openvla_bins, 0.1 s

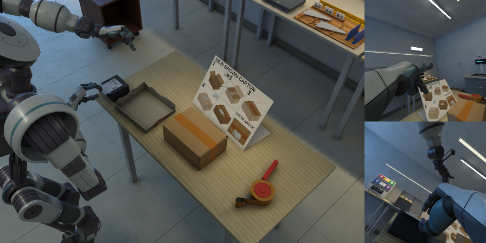R -463 -157 1982, 68 -12 72, 37 -79 -49, 27, tips 22 34 153, 29 81 155, 6 82 154. L -249 -352 1778, 64 75 19, -76 57 30, 0, tips 81 -107 104, 24 -71 157, 9 -54 93. Base. Camera 1483, -1 -66 -75

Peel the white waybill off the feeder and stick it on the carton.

125 128 132 126 129 127 58 128 128 128 128 128 128 128 128 128 128 128 128 128 128 128 0 127 130 127 128 128 128 128 128 128 128 128 128
